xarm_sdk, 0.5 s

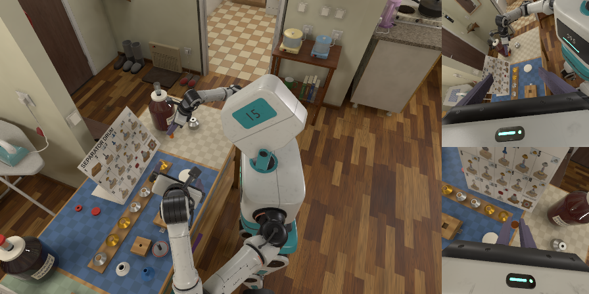R 491 -338 247, 51 -2 -86, -5 -100 0, 21. L 355 98 516, 15 -78 -61, -89 17 -43, 128. Camera 197 592 1269, 3 -63 -77, -100 -4 0
right.set_servo_cartesian([491.3, -338.4, 246.8, -179.9, -31.0, -2.9])
right.set_gripper_position(139)
left.set_servo_cartesian([355.0, 98.1, 516.2, -145.1, -41.8, -125.4])
left.set_gripper_position(850)

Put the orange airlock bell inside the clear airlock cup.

right.set_servo_cartesian([510.3, -451.5, 306.1, -180.0, -31.2, -10.5])
right.set_gripper_position(87)
left.set_servo_cartesian([355.1, 98.1, 516.2, -145.2, -41.8, -125.4])
